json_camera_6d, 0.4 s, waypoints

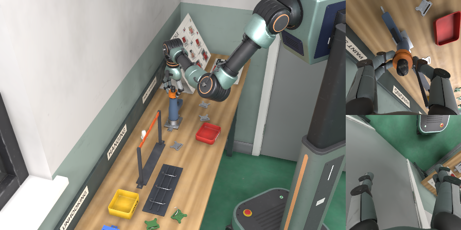R 795 -522 1950, 1 78 62, -89 29 -35, 126, tips 0 -75 146, 12 74 147, -12 74 147. L 4 -104 1808, 1 78 63, 64 48 -60, 34, tips 0 26 145, 12 -24 146, -12 -27 146. Base. Camera 1233, -1 -78 -63
{"right": {"position": [0.795, -0.522, 1.950], "rotation": [0.458, 0.551, -0.697, -0.889, 0.292, -0.353], "gripper": 0.126, "thumb": [0.000, -0.075, 0.146], "index": [0.012, 0.074, 0.147], "middle": [-0.012, 0.074, 0.147]}, "left": {"position": [0.004, -0.104, 1.808], "rotation": [0.770, -0.408, 0.491, 0.638, 0.478, -0.604], "gripper": 0.034, "thumb": [0.000, 0.026, 0.145], "index": [0.012, -0.024, 0.146], "middle": [-0.012, -0.027, 0.146]}, "base": [0.000, 0.000, 0.000]}

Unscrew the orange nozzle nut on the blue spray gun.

{"right": {"position": [0.794, -0.522, 1.950], "rotation": [0.459, 0.552, -0.696, -0.889, 0.293, -0.353], "gripper": 0.126, "thumb": [0.000, -0.075, 0.146], "index": [0.012, 0.074, 0.147], "middle": [-0.012, 0.074, 0.147]}, "left": {"position": [0.002, -0.103, 1.806], "rotation": [-0.013, -0.623, 0.782, 1.000, -0.016, 0.004], "gripper": 0.020, "thumb": [0.000, 0.004, 0.137], "index": [0.012, -0.008, 0.141], "middle": [-0.012, -0.007, 0.140]}, "base": [0.000, 0.000, 0.000]}
